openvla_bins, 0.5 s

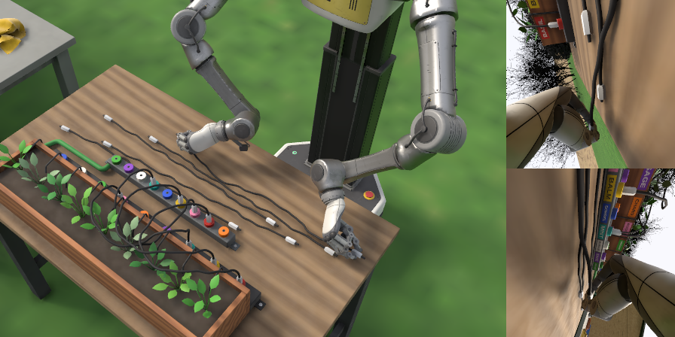R -226 -96 1765, -64 -21 74, -69 57 -45, 0, tips 17 39 134, 17 64 135, 7 48 72, -11 45 63. L 282 228 1508, 71 70 1, 61 -62 49, 0, tips 17 -40 134, 18 -65 135, 7 -47 73, -11 -44 64. Base. Camera 1340, 2 -64 -77

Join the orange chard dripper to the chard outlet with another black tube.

130 124 121 128 128 127 0 125 120 132 126 137 132 128 129 126 128 129 126 126 122 122 128 128 129 0 128 132 130 127 123 131 128 127 125 128 126 126 128 128 128
